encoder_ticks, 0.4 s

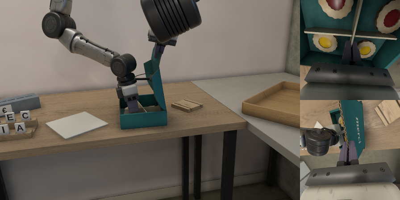R joints 9 32 -59 123 41 -81 -7, 237 -51 1047, -13 39 -91, 93 -26 -24, 2. L joints -19 3 -46 85 -19 -63 40, 147 -8 838, 14 -3 -99, -20 -98 0, 2. Torso joints 652. Base. Camera -139 -894 1181, 35 88 -32, 92 -39 -4
2154,2409,1378,3442,2513,1130,1967,2,1828,2077,1519,3014,1835,1326,2508,2,652,0,0,2048

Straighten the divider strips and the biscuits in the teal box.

2154,2410,1379,3441,2515,1132,1966,0,1835,2095,1508,3024,1855,1327,2472,0,652,0,0,2048
